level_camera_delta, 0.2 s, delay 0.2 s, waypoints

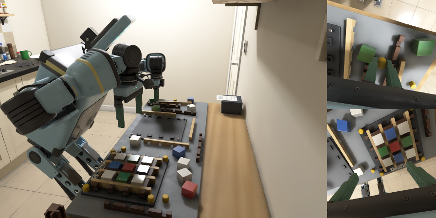R -113 333 713, 0 100 0, -38 0 -92, 110. L -41 466 1248, 0 100 0, 18 0 98, 19. Base. Camera 1406, 0 39 92, 100 0 0

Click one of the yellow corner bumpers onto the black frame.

R500499500500499499500 L456505410500497500481 B499500500
